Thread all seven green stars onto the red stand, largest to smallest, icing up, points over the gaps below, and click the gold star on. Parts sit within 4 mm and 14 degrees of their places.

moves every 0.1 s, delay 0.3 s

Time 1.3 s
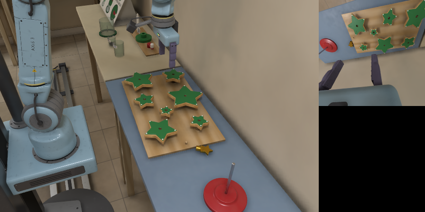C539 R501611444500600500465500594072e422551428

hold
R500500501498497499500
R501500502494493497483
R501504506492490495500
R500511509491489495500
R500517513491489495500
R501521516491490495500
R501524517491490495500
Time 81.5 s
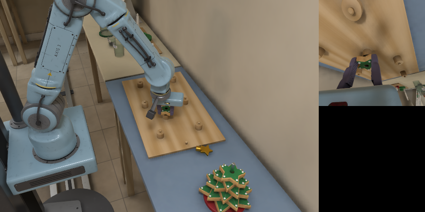C539 R500670444503599517401501514033e446558428

R514485473500509500500
R514485472500508500500
R514485472500507500500
R515484471500507500500
R516484471500507500500
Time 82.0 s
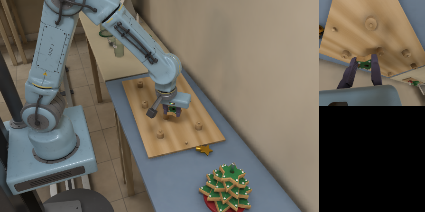C539 R506662432506599516406501533033e443557425

R515485471500507500500
R515485470500507500500
R515484470500507500500
R516484470500507500500
R515485471500506500500
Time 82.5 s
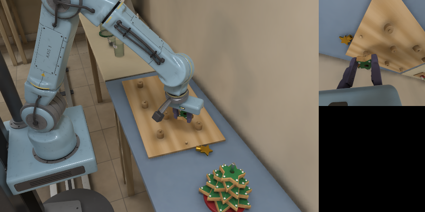C539 R514653417508599515411501545033e444557420

R516486470500506500500
R515485470500506500500e511506494
R515485471500507500500
R515486471500507500500
R515486470500507500500
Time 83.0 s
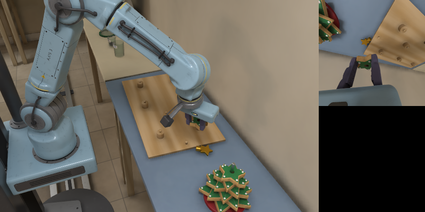C539 R523645401510599514417500556033e448559416

R515487471500507500500
R515487472500507500500
R514487472500508500500
R514487472500508500500
R514488472500509500500
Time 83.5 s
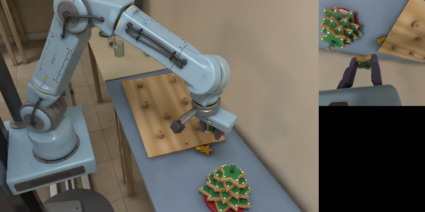C539 R531637385511599513425500566033e454563411

R513491474500511500500
R511493478500512500500
R508500485500510499500
R504508493500507500500
R501506498500504500500
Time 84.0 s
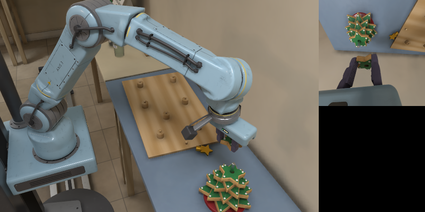C539 R538631370513599511437500578033e461569405

hold
hold
hold
R500511500501498501500
R500521500501497501500
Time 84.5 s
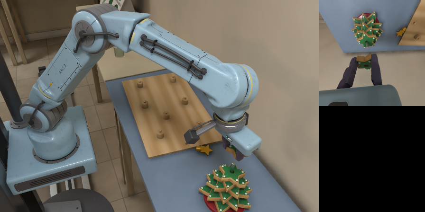C539 R540632366515598509447500585033e464571403

R501524499501498501500
R500519500
R500514500
R500510500
R500508500
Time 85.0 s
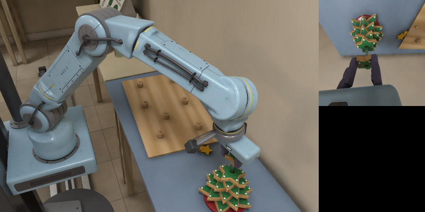C539 R541640366513599511444498583033e466573402

R500507500
hold
hold
hold
R501498501
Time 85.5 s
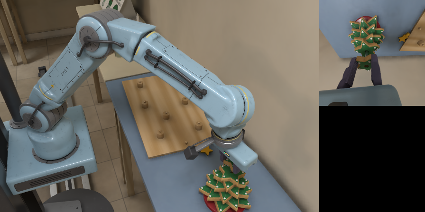C539 R540644366514598511444499583034e467574402

R500494501500500501500
R499493500498500504500
R498495499496500507500
R499502500496500506500
R499505500
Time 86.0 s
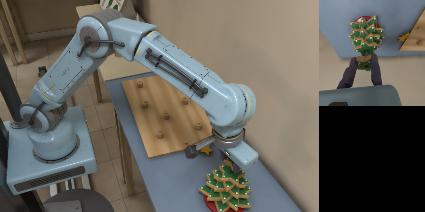C539 R540642366512599511444498583033e467574402

R499507499
R500507500
hold
R500501500
hold
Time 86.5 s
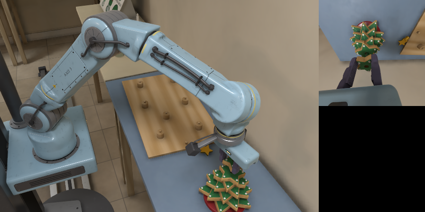C539 R540644365506600506444498583033e469575403

hold
R500507500499500501500
R500514500499501502500
R501514500499501502500
R500508500499500501500
R500506501
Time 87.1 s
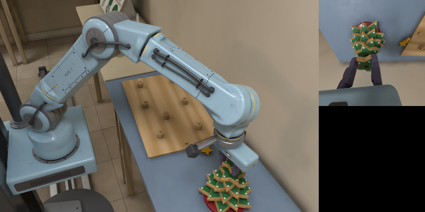C539 R540647365505600505445498583033e469576403

R500507500500500500510
R500505500500500500507
hold
hold
hold
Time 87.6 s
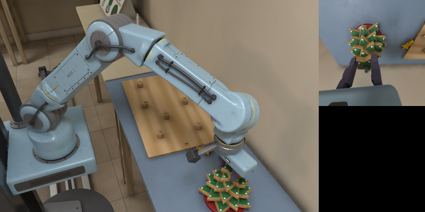C539 R540651365503600505445498584038e471577403

hold
R499491501500501500500
R498483502500503500500
R496483503500508500500
R494488503500513501500
R491492505500516501500
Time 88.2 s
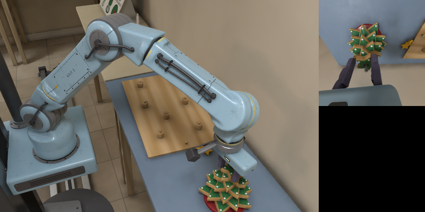C539 R540649366503600504446498584040e471577403

R488495507500516501500
R487498510500515501500
R487502513500515501500e493491517
R488504516499515501500e493491518
R489506518499515501500e493492516
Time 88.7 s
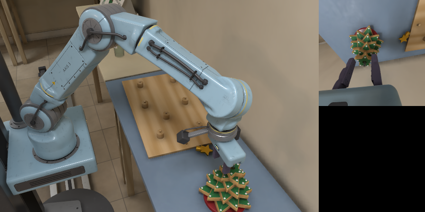C539 R535644369503600504469498595040e467573408

R492508520500516501500
R495510523500516501500
R498512525500515501500
R500513526500515501500
R504514527500515501500
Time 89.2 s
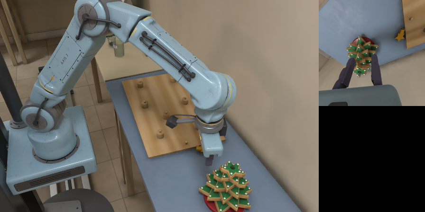C539 R529647378503600502498498600040e463568416

R507515527500515501500
R509515525500514501500
R511516525500513501500
R513516525499514501500
R514516524499514501500
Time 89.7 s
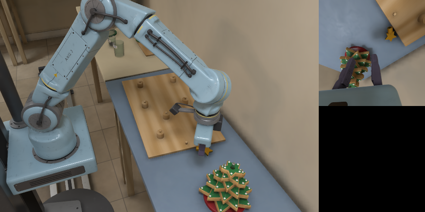C539 R531655392502600501526498596040e464569425

R515517522500514500500
R514518520500515500500
R513517516500515501500
R511517513500515501500
R506517507500512500500
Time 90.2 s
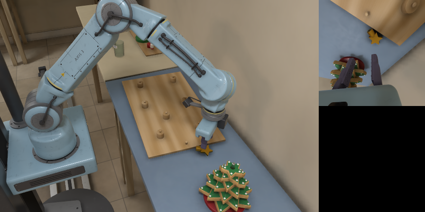C539 R538663405501600500551499586040e471575434

R503514504500508500500
R501509501
R501504500500501500500
hold
R500499500
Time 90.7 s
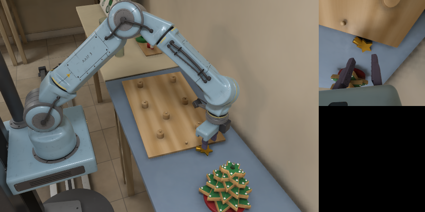C539 R542672410500600500568500573040e477582440

hold
hold
R500510500500501500500
R501520500
R501522500
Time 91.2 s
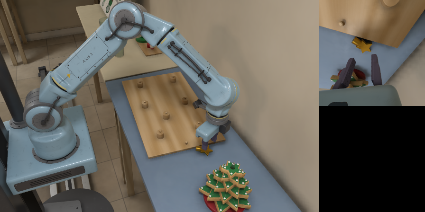C539 R542672410500600500568500573040e478582440

R500517499500501500500
R498511498
R497508498
hold
hold
